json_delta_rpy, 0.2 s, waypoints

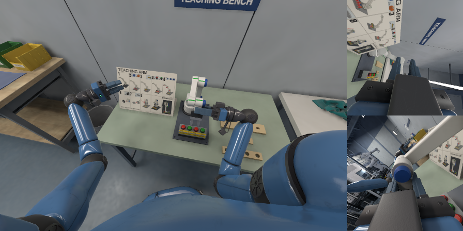R 441 -190 1071, 39 92 0, 76 -32 -56, 36. L 674 172 1082, 38 -92 1, 0 0 100, 25. Base. Camera 99 -12 1508, 59 -11 -80, -19 -98 0

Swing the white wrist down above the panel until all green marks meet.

{"right": {"position": {"x": 9.9, "y": -4.4, "z": -19.1}, "rotation": {"roll": -3.0, "pitch": -7.8, "yaw": -0.3}, "grip": 0.00}, "left": {"position": {"x": 2.9, "y": -1.1, "z": -1.9}, "rotation": {"roll": 0.1, "pitch": 0.2, "yaw": 0.0}}, "base": {"forward": -0.1, "left": 0.0, "turn_left": 0.0}}
